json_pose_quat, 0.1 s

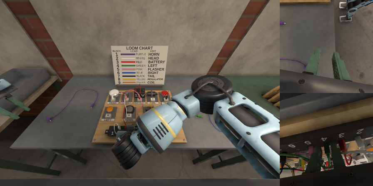R 395 38 61, 64 -1 -77, 1 100 0, 21. L 389 469 233, -6 -29 -96, -97 26 -1, 28. Base. Head 0 45. Camera 182 0 544, 71 0 -70, 0 -100 0
{"right": {"position": [0.395, 0.038, 0.061], "rotation": [0.340, 0.002, 0.941, -0.003], "gripper": 0.021}, "left": {"position": [0.389, 0.469, 0.233], "rotation": [0.115, 0.601, -0.785, 0.096], "gripper": 0.028}, "base": [0.000, 0.000, 0.000], "head": [0.000, 0.778]}

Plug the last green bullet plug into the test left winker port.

{"right": {"position": [0.383, 0.037, 0.087], "rotation": [0.332, -0.006, 0.943, 0.000]}}
